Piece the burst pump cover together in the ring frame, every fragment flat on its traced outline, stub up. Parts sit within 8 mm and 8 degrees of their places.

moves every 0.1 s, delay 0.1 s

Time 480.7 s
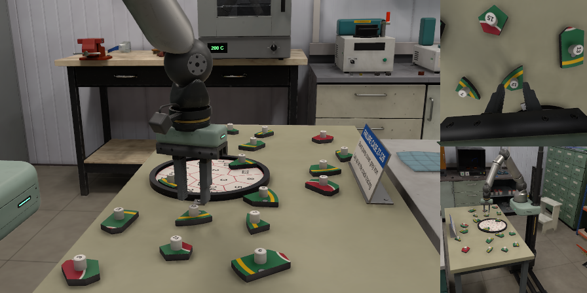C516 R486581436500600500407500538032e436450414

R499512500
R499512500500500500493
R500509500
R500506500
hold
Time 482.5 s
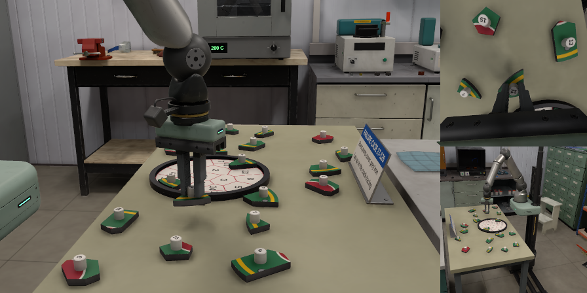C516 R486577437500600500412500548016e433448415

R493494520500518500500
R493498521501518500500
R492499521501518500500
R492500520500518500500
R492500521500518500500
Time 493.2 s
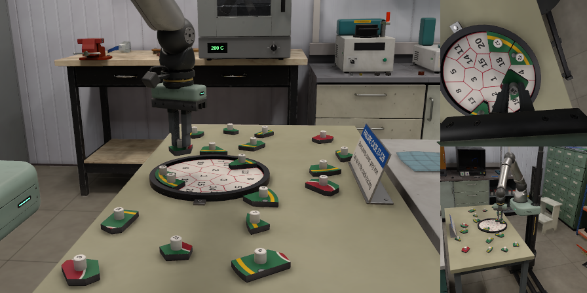C516 R477573493500600500410500543016e435454440

R503500485500481500500
R503502485500481500500
R502505486500482500500
R502509489500483500500
R502511493500484500500
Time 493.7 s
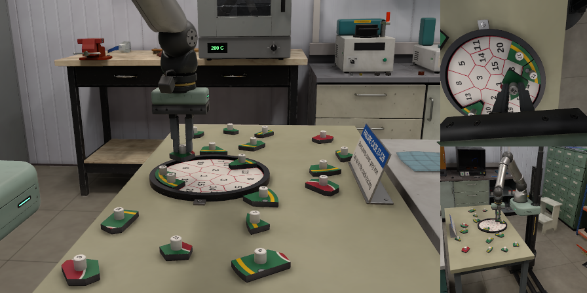C516 R478574485500600500400500508016e437453433

R501513496500490500500
R500512498500496500500
R499510500
R500506501
R500502500
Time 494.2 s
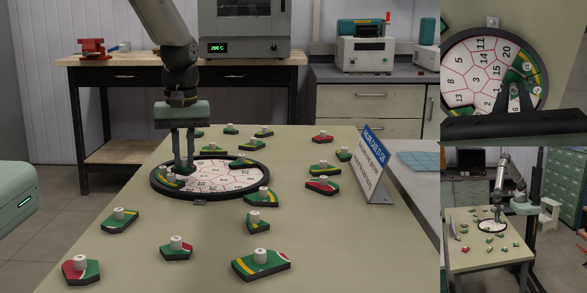C516 R478581483500600500400500492016e441456433

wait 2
R500500500
hold
R501503500
R501507499
R499508499
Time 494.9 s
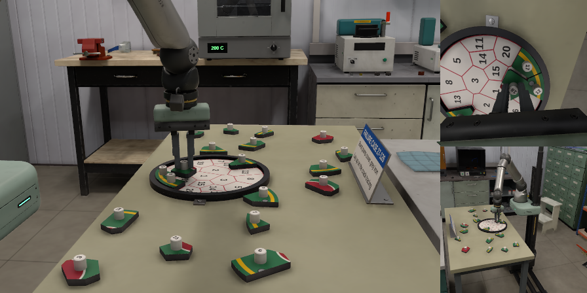C516 R479582483500600500400500492016e442457433

R498507500
R498505500
hold
hold
R500501500500500500510
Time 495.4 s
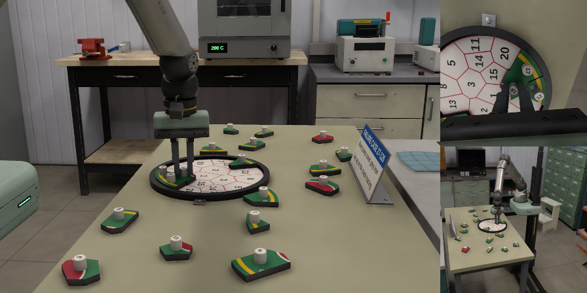C516 R478585482500600500400500492016e443458435

R500501500500500500508
hold
hold
hold
hold
R500493500
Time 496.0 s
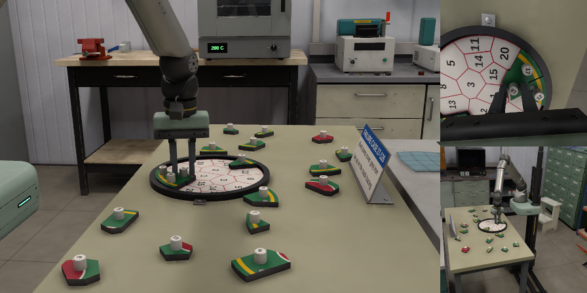C516 R478586482500600500400500492024e443458435

R500484500
R500477500
R500475500
R500480500
R500487500
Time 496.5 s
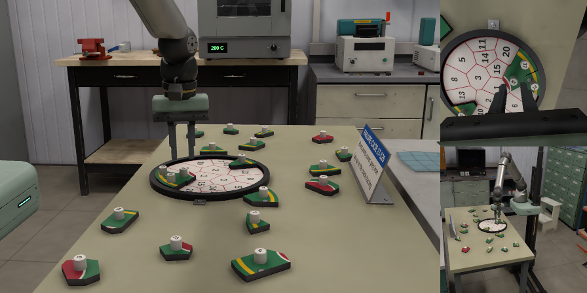C516 R478575482500600500400500492024e439454432

R501493500
hold
hold
hold
B500502500
B500508500
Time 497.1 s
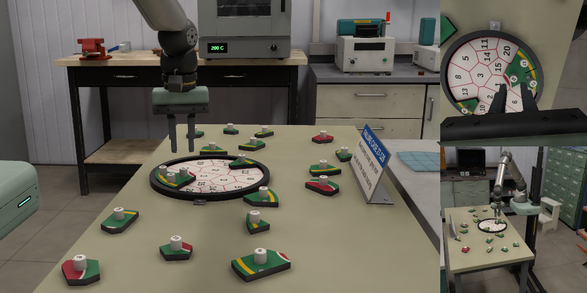C516 R478573483500600500400500492024e437452430

B500516500
B499525500
B499534500
B500541500
B499547499
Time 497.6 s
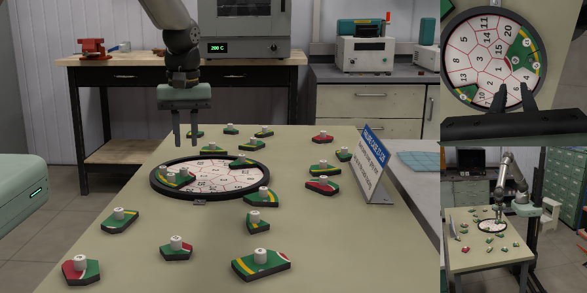C516 R480573495500600500400500492024e438452441

B499553499
B499558500
B499562500
B499565500
B499567500
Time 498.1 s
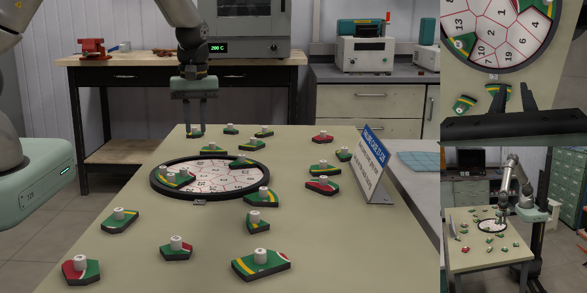C516 R483573527500600500400500492024e442452471

B499568499
B498568499
B499567500
B499564500
B498561500
